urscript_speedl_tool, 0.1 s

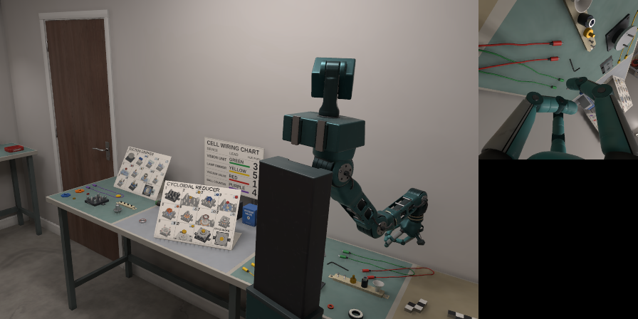R 671 781 1476, -51 83 24, -80 -56 23, 30, tips 0 22 125, 21 12 153, -21 12 153. Base. Camera 1805, 1 28 96, 100 -3 0

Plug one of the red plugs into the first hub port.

speedl(in_tool([0.000, 0.000, 0.000, 0.00, 0.00, 0.00]), a=5)
rq_move(204)
set_thumb([0.000, 0.000, 0.000])
set_index([0.000, 0.000, 0.000])
set_middle([0.000, 0.000, 0.000])
set_base([0.166, 0.001, 0.16])
